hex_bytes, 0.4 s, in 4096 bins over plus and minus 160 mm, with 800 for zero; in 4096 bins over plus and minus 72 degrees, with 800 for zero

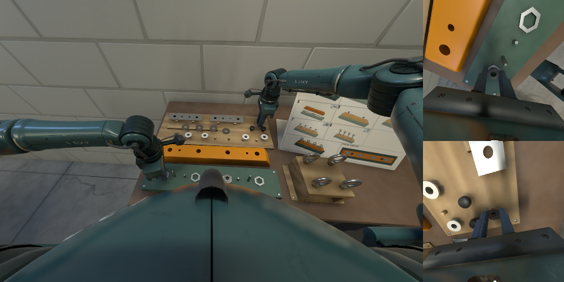R 228 467 480, 0 100 0, 7 1 100, 26. L -165 447 211, 0 100 0, 26 0 -96, 25. Base. Head 0 52. Camera 1333, 0 79 62, 100 0 0

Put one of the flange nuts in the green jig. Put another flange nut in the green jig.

800800800800800800DB77FE8087FB7FF8069D4DA0800800800800800
